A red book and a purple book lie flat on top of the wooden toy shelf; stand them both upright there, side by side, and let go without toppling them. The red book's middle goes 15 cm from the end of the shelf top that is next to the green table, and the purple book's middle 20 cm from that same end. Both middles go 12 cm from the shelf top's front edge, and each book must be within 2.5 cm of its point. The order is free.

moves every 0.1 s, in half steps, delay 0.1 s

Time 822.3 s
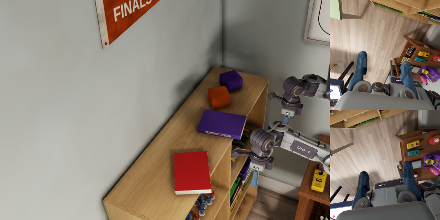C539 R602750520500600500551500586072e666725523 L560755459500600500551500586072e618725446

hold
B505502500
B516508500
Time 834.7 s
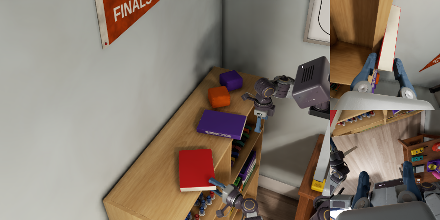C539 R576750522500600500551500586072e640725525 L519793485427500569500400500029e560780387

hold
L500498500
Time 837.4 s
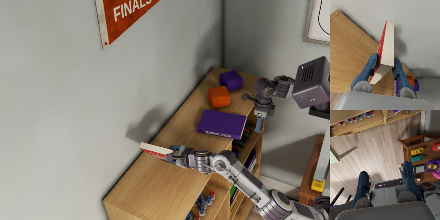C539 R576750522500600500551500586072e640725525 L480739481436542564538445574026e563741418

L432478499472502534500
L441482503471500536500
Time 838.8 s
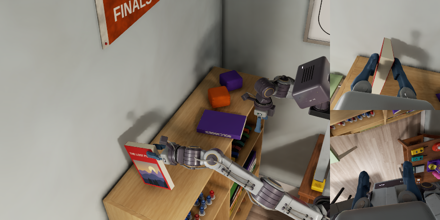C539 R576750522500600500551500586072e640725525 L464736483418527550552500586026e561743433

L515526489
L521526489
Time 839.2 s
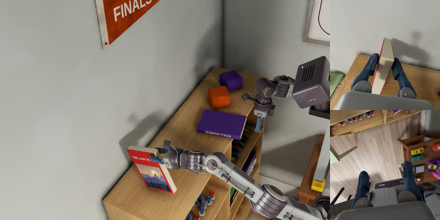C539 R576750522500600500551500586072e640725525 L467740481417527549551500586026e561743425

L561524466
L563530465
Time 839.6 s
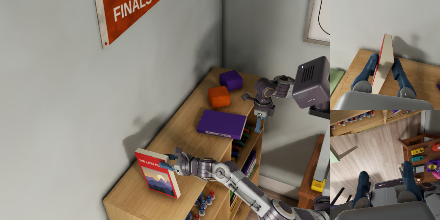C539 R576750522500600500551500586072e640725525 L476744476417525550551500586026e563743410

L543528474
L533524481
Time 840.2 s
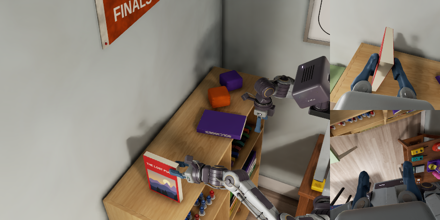C539 R575750522500600500551500586072e640725525 L484749471417526550552500586026e566745399

L500504500498500499517
hold
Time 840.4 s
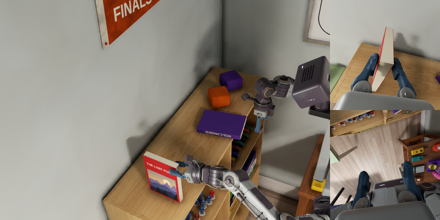C539 R575750522500600500551500586072e640725525 L484749471417526550552500586026e566745399

hold
hold
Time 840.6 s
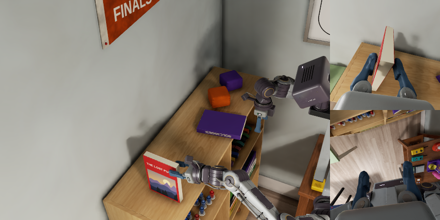C539 R576750522500600500551500586072e640725525 L484749471417526550552500586037e566745399

hold
hold
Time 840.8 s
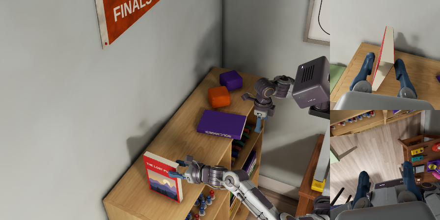C539 R576750522500600500551500586072e640725525 L484749471417527550552500586043e566745399

R501500503 L503500497
R505500519 L517498489
R511500539 L534494479
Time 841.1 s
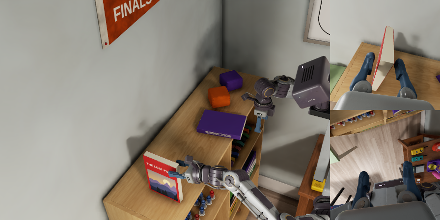C539 R576750522500600500551500586072e640725525 L484749471417527550552500586043e566745399

R516500553 L556488466e520516454
R518500559 L571488461498502499500e519528447
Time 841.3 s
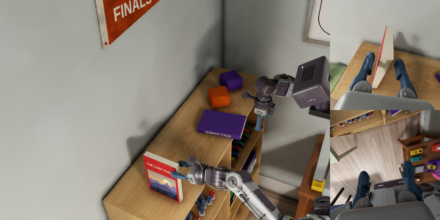C539 R577750525500600500551500586072e641724526 L487749469417526550551500586043e567746396

R518500559 L569490467491508507500e512538449
R518500559 L560496483482516514530e506540457
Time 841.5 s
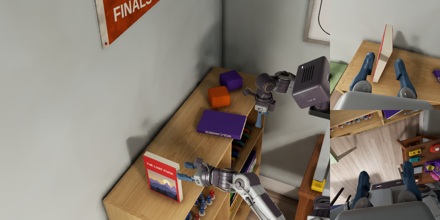C539 R578750530500600500551500586072e642724528 L494748466418526550552501585043e569748392

R515500560 L555500502474524522500e500538468
R517500560 L555506519471526525500e498532478
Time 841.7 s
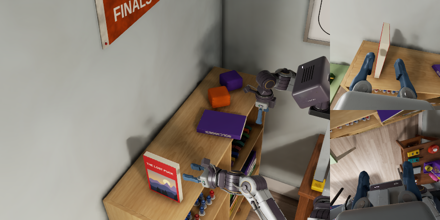C539 R580750535500600500551500586072e644724530 L498747464419525553556508583043e570751388

R518500559 L562508535472528528500
R518500559 L567512548472526528500
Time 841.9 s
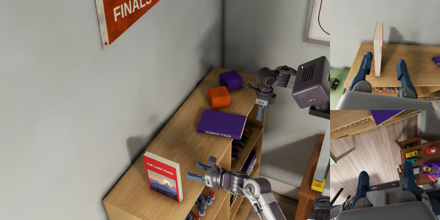C539 R581750540500600500551500586072e645723532 L503748466421524557561519577055e570754386

R518498559 L573514561473526530500
R517498560 L577518571473526530500
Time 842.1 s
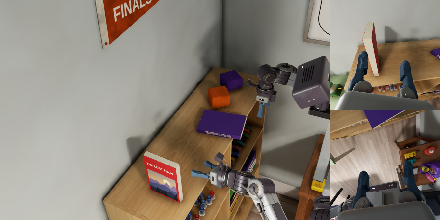C539 R583750545500600500551500586072e646723533 L509749470423522561564530571072e570755385

R515500560 L580520581473526530500
R515500560 L583522589473526530500
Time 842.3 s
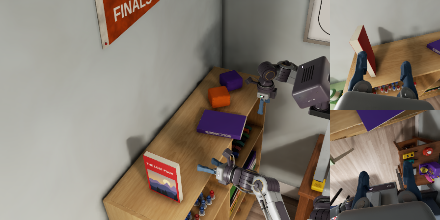C539 R584750550500600500551500586072e646723535 L515750476426520564566541563072e570754385

R516500558 L585524596474526533500
R518500559 L587528601476526534500
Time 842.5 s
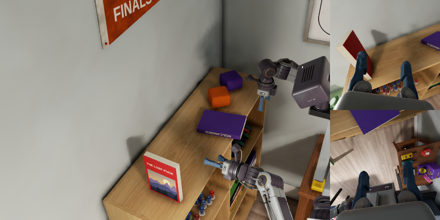C539 R585750555500600500551500586072e647724537 L522752483429518568566551555072e570752388

R518500559 L587530603478524534500e487456566
R517500560 L586530605478524534500
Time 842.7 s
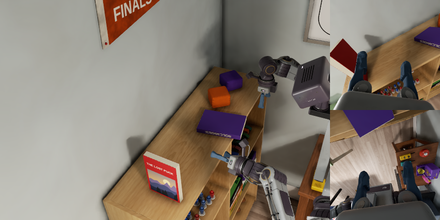C539 R587750560500600500551500586072e647724539 L530754491432516572564561547072e569748392

R517500560 L583532606478524534500
R517500556 L581532605479524537500
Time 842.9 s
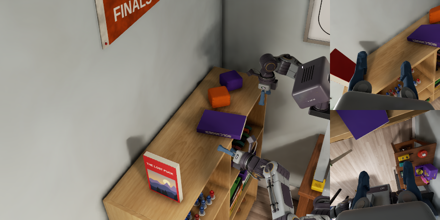C539 R589750565500600500551500586072e647725541 L537757500436514575560570538072e568744398

R513500539 L579536604481522538500
R506500522 L576538603481522538500
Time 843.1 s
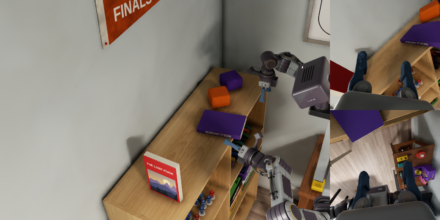C539 R590750569500600500551500586072e647726543 L544759509439512579554578530072e568740406

L572540597481522538500
L565540592483520538500
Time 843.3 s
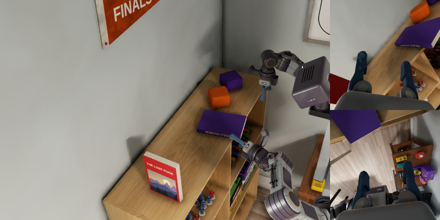C539 R591750571500600500551500586072e647726544 L550762517443510582547585523072e568736415

L560542584484520541500
L552544576484520541500
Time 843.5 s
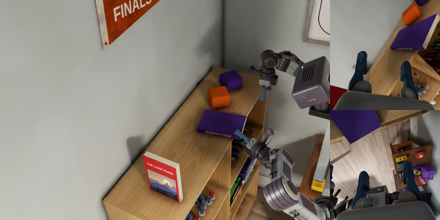C539 R590750571500600500551500586072e647726544 L555766525447508584538591516072e569734424

L543544566484520541500
L535544554486520542500
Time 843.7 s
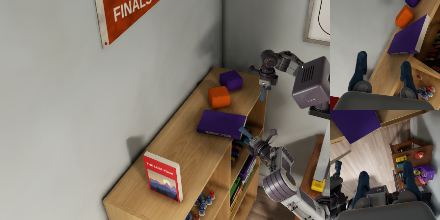C539 R591750571500600500551500586072e647726544 L560770531451505587527596510072e570734432

L524544542488518542500
L515542527488516541500
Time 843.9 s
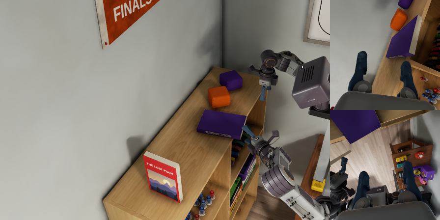C539 R590750571500600500551500586072e647726544 L563773536455503589516599505072e570735437

L507530516493512529500
hold
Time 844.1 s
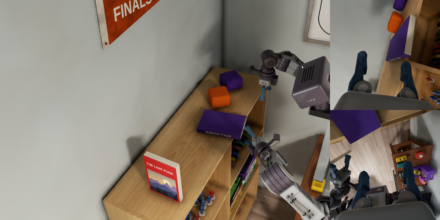C539 R590750571500600500551500586072e647726544 L564777538459501591505600501072e571735441

hold
hold
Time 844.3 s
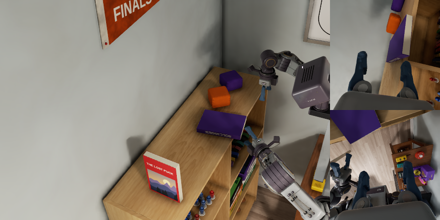C539 R590750571500600500551500586072e647726544 L564778538461500592501600500072e571735442

hold
L498500499
hold
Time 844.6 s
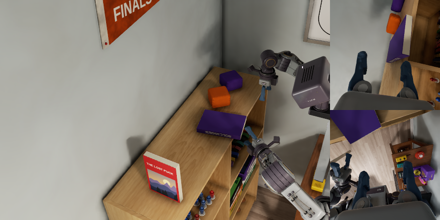C539 R590750571500600500551500586072e647726544 L564778538461500592500600500072e572735442

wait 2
L497524507
L494548515499500502500
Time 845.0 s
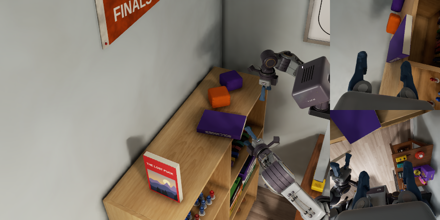C539 R590750571500600500551500586072e647726544 L564778538461500592500600500072e572735442

L491566524
L486568531
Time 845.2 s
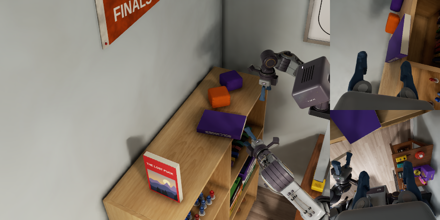C539 R590750571500600500551500586072e647726544 L564781539461500592500600500072e571736445

L482560540
L478548550500500500492
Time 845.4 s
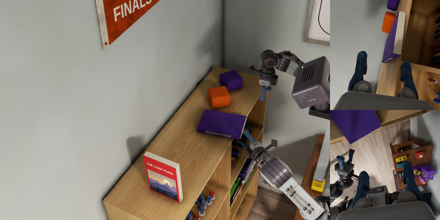C539 R590750571500600500551500586072e647726544 L563787542461500592500600500072e572739450

L476530555
L476514557498500499482e488536530
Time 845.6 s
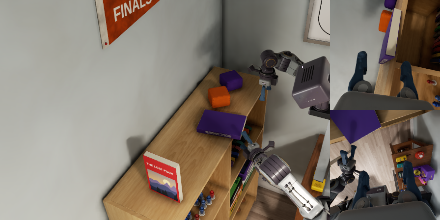C539 R590750571500600500551500586072e647726544 L561791546461500592500600500072e572742456

L477504549
L480500540
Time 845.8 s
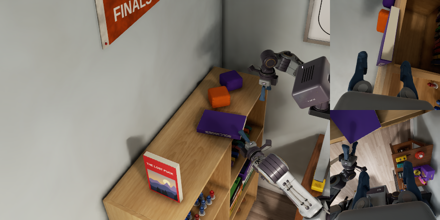C539 R590750571500600500551500586072e647726544 L559793551461500592500600500068e572745459

L489500523
hold
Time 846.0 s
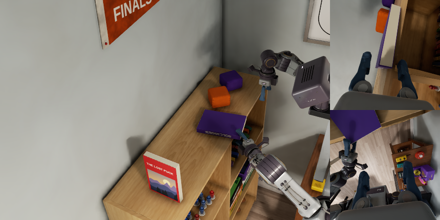C539 R590750571500600500551500586072e647726544 L557793554461500592500600500054e571747460

hold
L500498500500500500460
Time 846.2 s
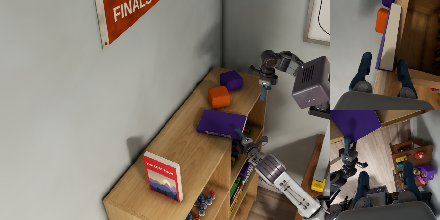C539 R590750571500600500551500586072e647726544 L557793556461500592500600499054e571748461

L500498500500500500460
L500500500500500500460
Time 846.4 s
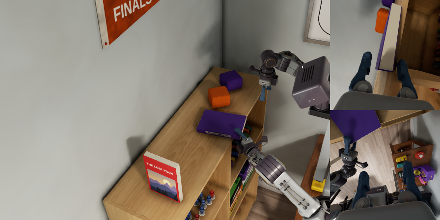C539 R590750571500600500551500586072e647726544 L557793556461500592500600499054e571748461

L500500500
L500500500500500500460
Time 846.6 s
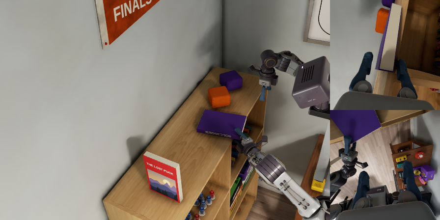C539 R590750571500600500551500586072e647726544 L557793556461500592500600499046e571748461

L500500500500500500460
L500500500500500500467
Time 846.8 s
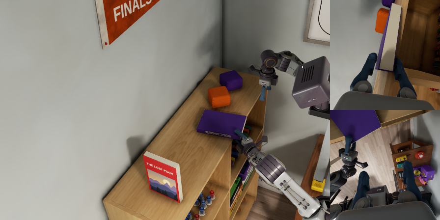C539 R590750571500600500551500586072e647726544 L557793556461500592500600499029e571748461

hold
hold
